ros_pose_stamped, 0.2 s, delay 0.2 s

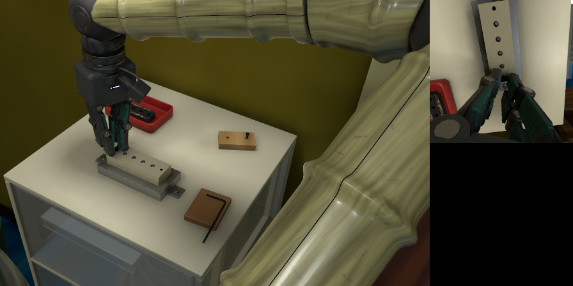R 504 100 935, -1 -1 -100, -91 41 0, 13. Camera 15 -325 1446, 71 33 -63, 47 -88 7
pose: {position: {x: 0.5040, y: 0.1004, z: 0.9347}, orientation: {x: 0.542, y: -0.840, z: 0.002, w: 0.006}}
gripper: {position: 0.0130}

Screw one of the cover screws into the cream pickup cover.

pose: {position: {x: 0.4901, y: 0.1003, z: 0.9327}, orientation: {x: 0.860, y: -0.510, z: -0.004, w: 0.006}}
